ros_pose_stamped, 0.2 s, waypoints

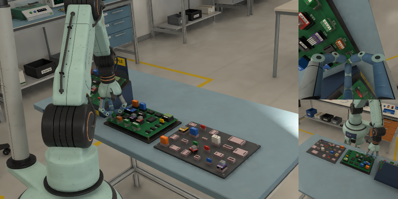R 373 325 42, 2 2 -100, -50 86 1, 12, tips 0 -13 132, 12 7 132, -12 7 132. Base. Camera -464 -789 740, 62 66 -43, 69 -71 -9
pose: {position: {x: 0.3726, y: 0.3255, z: 0.0419}, orientation: {x: -0.260, y: 0.966, z: 0.008, w: 0.012}}
gripper: {position: 0.0117}
thumb: {thumb_x: 0.0000, thumb_y: -0.0133, thumb_z: 0.1317}
index: {index_x: 0.0123, index_y: 0.0070, index_z: 0.1320}
middle: {middle_x: -0.0123, middle_y: 0.0067, middle_z: 0.1315}
base: {forward: 0.0000, left: 0.0000, turn_left: 0.000}

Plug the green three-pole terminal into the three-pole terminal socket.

pose: {position: {x: 0.3725, y: 0.3256, z: 0.0369}, orientation: {x: -0.260, y: 0.966, z: 0.014, w: 0.009}}
gripper: {position: 0.0000}
thumb: {thumb_x: 0.0000, thumb_y: -0.0016, thumb_z: 0.1230}
index: {index_x: -0.0048, index_y: -0.0028, index_z: 0.1175}
middle: {middle_x: 0.0047, middle_y: -0.0025, middle_z: 0.1176}
base: {forward: -0.0001, left: -0.0001, turn_left: 0.000}
